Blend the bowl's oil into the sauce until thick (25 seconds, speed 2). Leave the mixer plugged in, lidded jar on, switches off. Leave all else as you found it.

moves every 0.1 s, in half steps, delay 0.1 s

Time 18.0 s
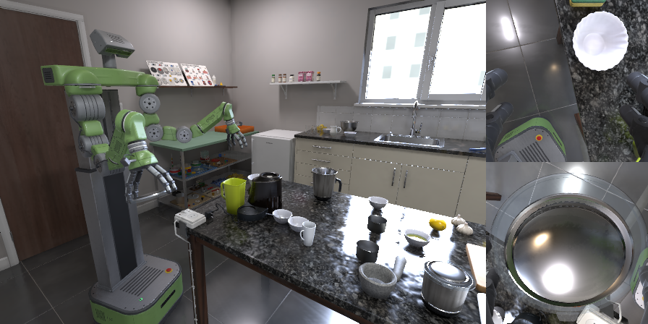C515 R419581451525594476407530519126t518424645i518580643m482580643r482422644e359569506 L493585662529595508559489420112t518564647i518436646m482436646r482564646e408561638

Ri501459509m501459509r501538508 B504534457
B503530463
B502526468
B501521473
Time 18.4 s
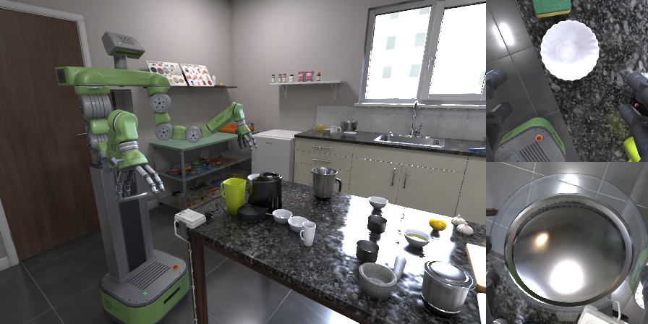C515 R409581453522594473410530531126t518424645i518580643m482580643r482422644e356569516 L509585653529596504549489413112t518564647i518436646m482436646r482564646e421561640

B501517478
B501512484
B500508490
B500504496
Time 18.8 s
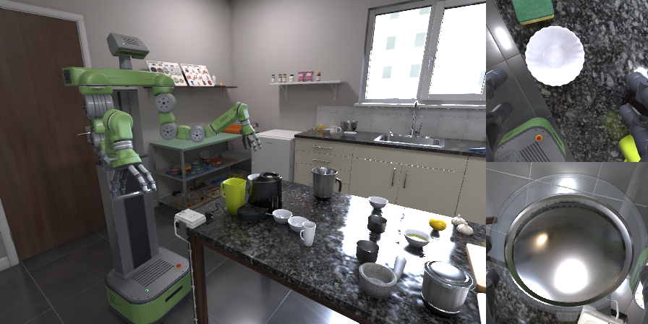C515 R403581455520594472412530536126t518424645i518580643m482580643r482422644e354569521 L515585648529596502543489411112t518564647i518436646m482436646r482564646e428561641

B500502498
B499504498
B498508497
Ri501459509m501459509r501537508 B497512495
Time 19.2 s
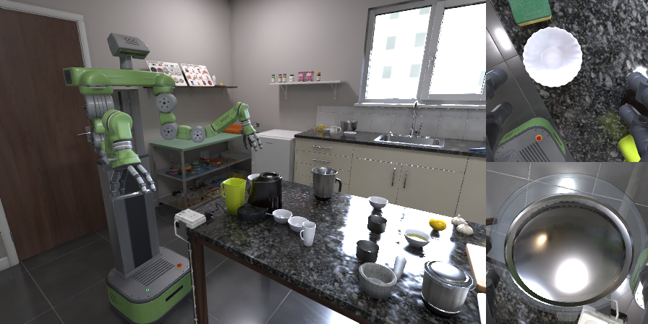C515 R403581455520594472412530537126t518424645i518580643m482580643r482422644e354569523 L516585648530595502543489410112t518564647i518436646m482436646r482564646e429561641

B496516493
B495520492
B495523491
B494527489
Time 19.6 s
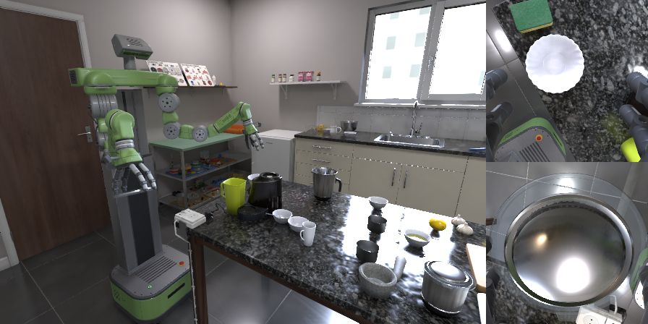C515 R402581461520594472413530539126t518424645i518580643m482580643r482422644e355569529 L519585652530595502541489409112t518564647i518436646m482436646r482564646e432561646

B493530488
B493533487
B492536485
B491540483
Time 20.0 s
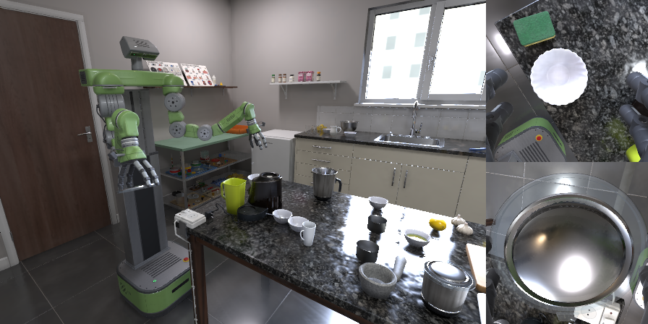C515 R402581472519594471414530542126t518424645i518580643m482580643r482422644e357569541 L526585657530595501537489408112t518564647i518436646m482436646r482564646e438561655

B490543482
Rt499534507i501459509m501459509r501536508 B490545482
B490548481
B489551479
